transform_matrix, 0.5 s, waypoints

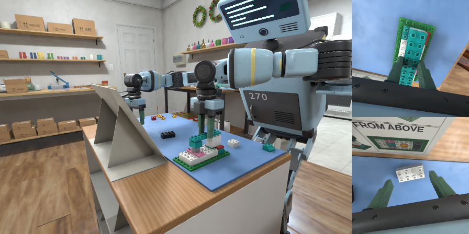R 630 -425 61, 0 0 -100, 22 -98 0, 78. L 574 11 97, 0 -1 -100, 2 100 -1, 31. Base. Camera 1013 414 304, -59 -77 -24, -79 61 -2
right matrix: 0.976 0.216 -0.004 0.630 0.216 -0.976 -0.003 -0.425 -0.004 0.002 -1.000 0.061; gripper: 0.078
left matrix: -1.000 0.020 -0.002 0.574 0.020 1.000 -0.008 0.011 0.002 -0.008 -1.000 0.097; gripper: 0.031
base: 0.000 0.000 0.000

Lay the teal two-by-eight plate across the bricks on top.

left matrix: -1.000 0.029 0.004 0.573 0.029 0.999 -0.014 0.011 -0.004 -0.014 -1.000 0.089; gripper: 0.000
